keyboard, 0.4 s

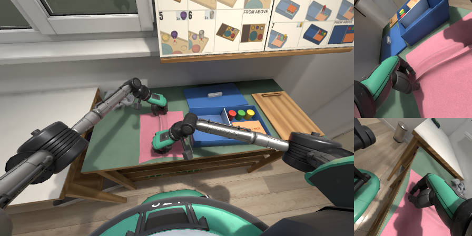R -57 554 215, -1 100 0, -100 -1 -10, 0, tips 16 41 123, 16 55 124, 6 45 63, -10 43 56, -22 42 51. L -81 552 433, 0 100 0, -99 0 -16, 16, tips 15 -23 125, 15 -63 126, 6 -44 74, -10 -40 66, -22 -39 59. Base. Head -8 49. Camera 568, 1 81 59, 100 -1 0

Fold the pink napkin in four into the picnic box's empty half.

R> index 1 -1 0 L> x6 thumb 0 4 -1 index 2 7 0
